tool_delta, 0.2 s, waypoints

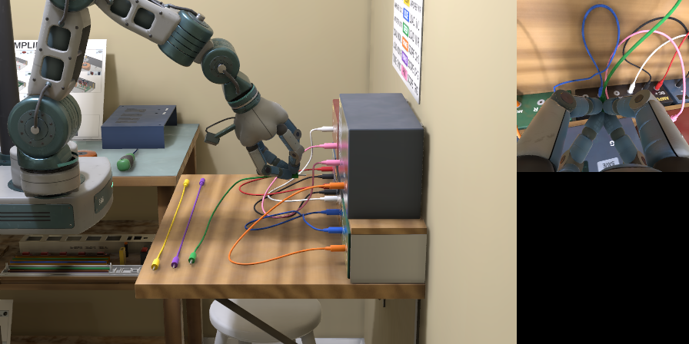R 54 474 1610, 50 84 20, 58 -50 65, 6, tips 0 -14 155, 14 0 154, 0 11 153, -8 0 152. Base. Camera 604, 0 29 96, 100 2 0

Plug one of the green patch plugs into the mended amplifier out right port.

R486478539501497506494t500508496i487500492m500489494r510500494 B500500500
